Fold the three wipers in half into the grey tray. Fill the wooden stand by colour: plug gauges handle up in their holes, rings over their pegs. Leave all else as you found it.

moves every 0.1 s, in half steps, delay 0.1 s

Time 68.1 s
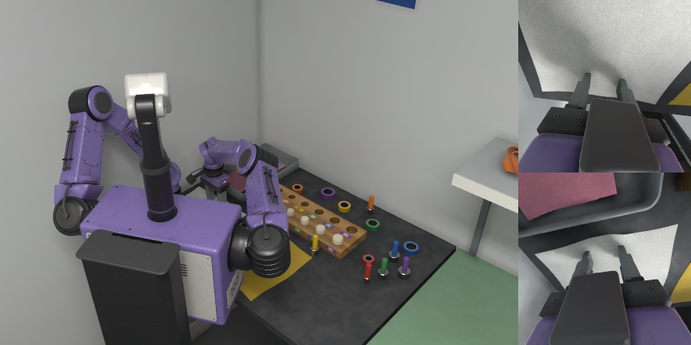C535 R459792617500600500571500430042e496705549 L427792584500600500571500429049e388666563

R499508501500500500492
L499508501500500500492
R499508501499500501492
L499506501500500500492
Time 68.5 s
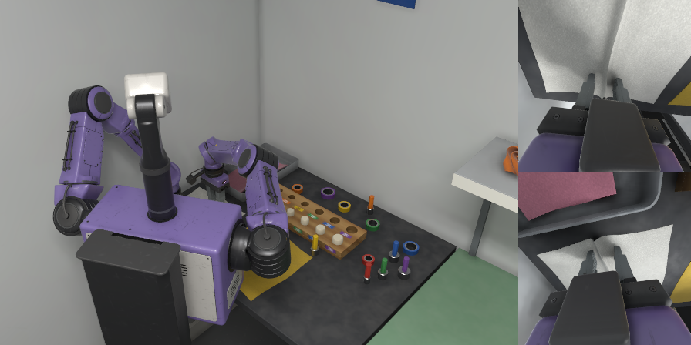C535 R459792617500600501571500430027e496705549 L427792584500600500570500429035e388666563

R499508501499500501492
L499506501500500500492
R499508501500500500492
L499508501499500501492
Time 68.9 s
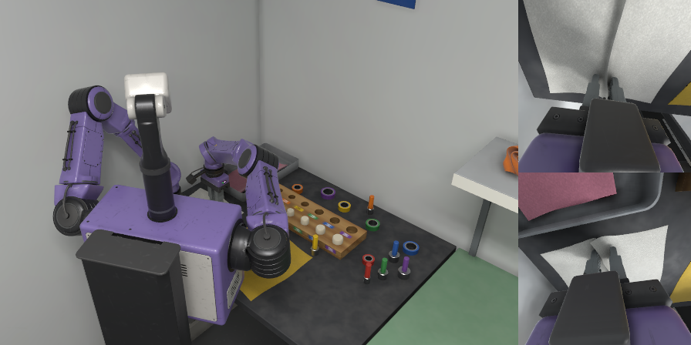C535 R459792617500600500571500429013e496705549 L427792584500600500570500429021e388666563

R500508500500500500494
L499506501500500500494
R500508500499500501497
L499508501500500500497
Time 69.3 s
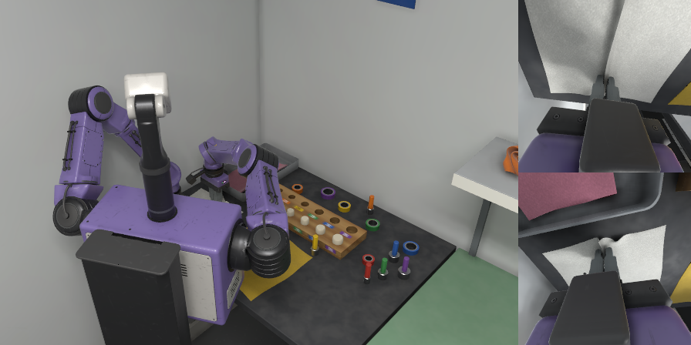C535 R459792617500600501571501429002e496705549 L427792584500600500570500429008e388666563

R500510500500500500497
L497508503500498500497
R500510500499500499500 L497506503
hold
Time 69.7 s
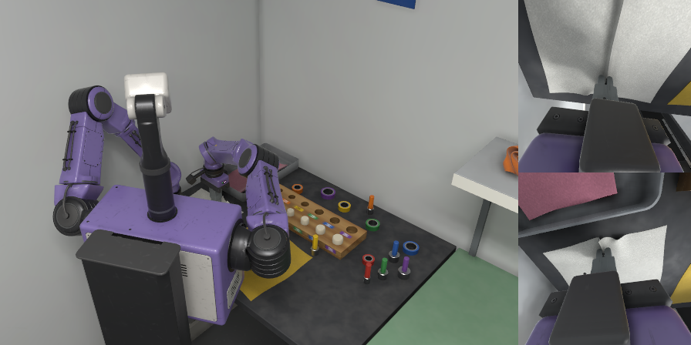C535 R459792617500600501571501430002e496705549 L427792584500600500571500430002e388666563

hold
R500508500 L497508503
hold
hold
R500510500
L497506503
hold
L497508503
R500508500
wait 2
R500500500 L497500503
R501492499 L497492503
R501478499 L497476503
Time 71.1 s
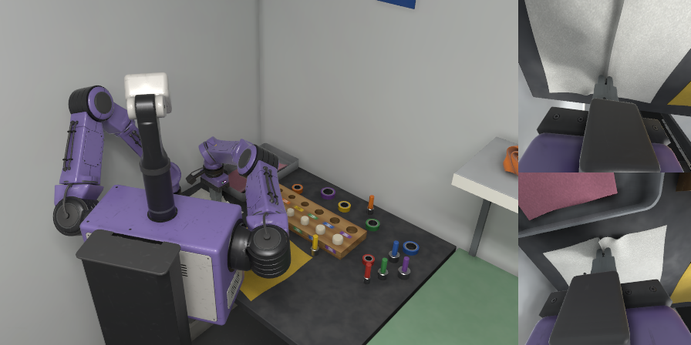C535 R459792617500600501571500430002e496705549 L427792584500600500571500430002e388665563

R501460499 L499460501
R501446499 L499446499
R501438499 L500440497
R501436499 L501436499
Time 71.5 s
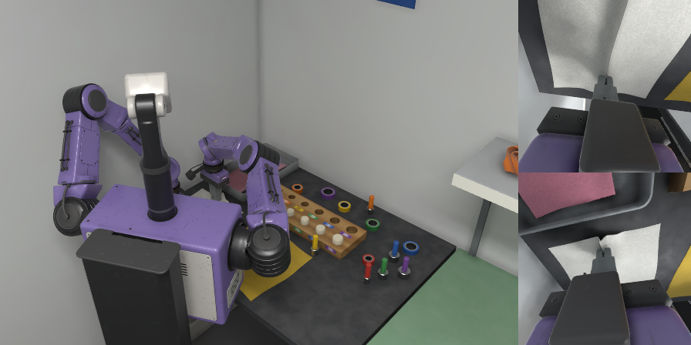C535 R459785617500600500571500429002e498700548 L426785585500600500571500430002e383661559

R501436499 L501436499
R503436500 L503436500
R506438500 L504438501
R514444502497500500500 L513444504
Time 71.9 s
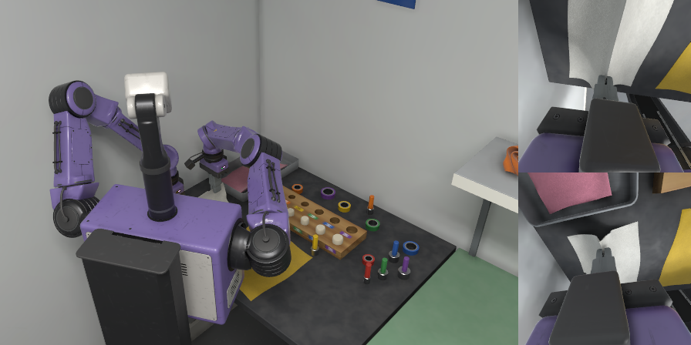C535 R459774617500600500571500429002e499694546 L427774585500600500571500430002e378657553

R523450505 L521450506e491490486
R536458508 L534460510e506496497
R546466512 L546466512e516500504
R553472513 L553472513e529502507
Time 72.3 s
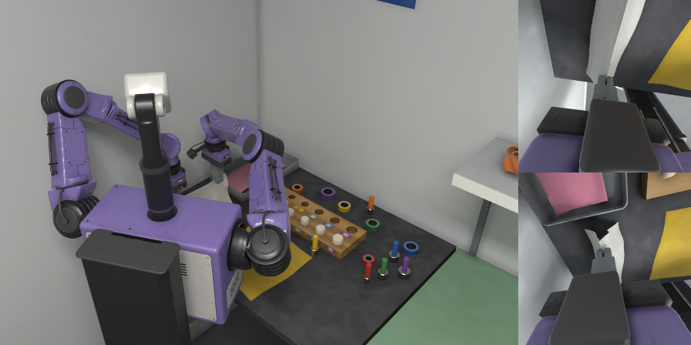C535 R463766618500600499571500430002e501691545 L431766586500600500571500430002e378656551

R557474515 L557474515501502501500e533504509
R560474515 L559476513
R560476515 L560476515500500500500
R560476515 L560476515
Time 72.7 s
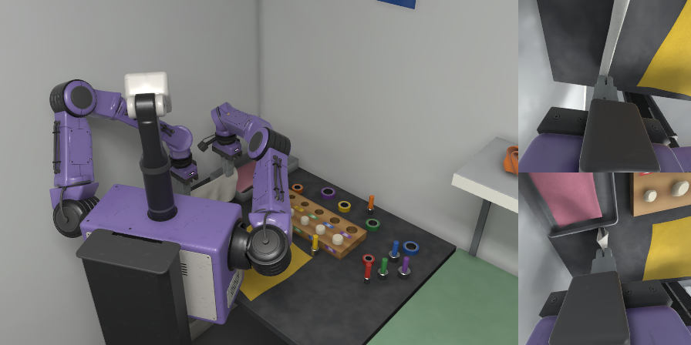C535 R473761620500600499571500429002e506689545 L440761588499600500571501429002e384657553

R561476516 L560476515
R561476516e517496496 L560476515
R561476516e514496497 L561476516
R560476515 L559476516
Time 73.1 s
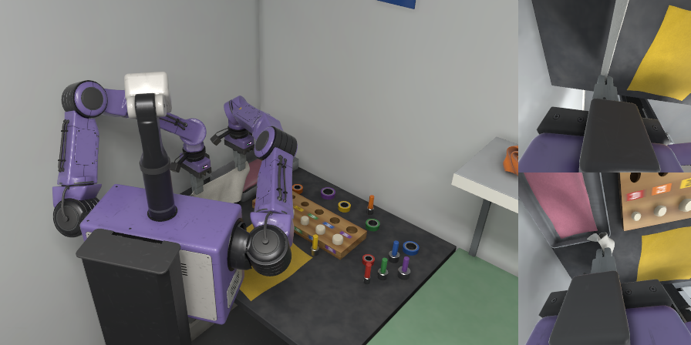C535 R483757623500600499571499430002e509689544 L450757591499600500571500429002e390658554

R559476516 L559476516
R553480513 L554478515
R549482512 L549482512
R540484510 L539486508
